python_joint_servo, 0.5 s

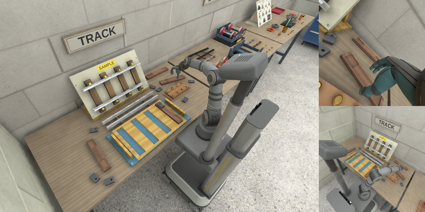R joints 36 14 13 100 15 31 -29, 526 -164 80, 2 -1 -100, 99 -12 2, 54, tips 13 6 105, 18 72 106, 3 72 105. Torso joints 419. Base. Camera -190 747 969, 46 -49 -74, -69 -72 4
arm.servo_j([0.632, 0.236, 0.228, 1.747, 0.267, 0.538, -0.498])
arm.gripper.move(0.054)
arm.move_thumb(0.013, 0.006, 0.105)
arm.move_index(0.018, 0.072, 0.106)
arm.move_middle(0.003, 0.072, 0.105)
torso.move(0.419)
base.move(0.000, 0.000, 0.000)

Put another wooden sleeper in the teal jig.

arm.servo_j([0.470, 0.355, 0.096, 1.677, 0.072, 0.464, -0.163])
arm.gripper.move(0.053)
arm.move_thumb(0.013, 0.005, 0.105)
arm.move_index(0.018, 0.073, 0.106)
arm.move_middle(0.003, 0.073, 0.105)
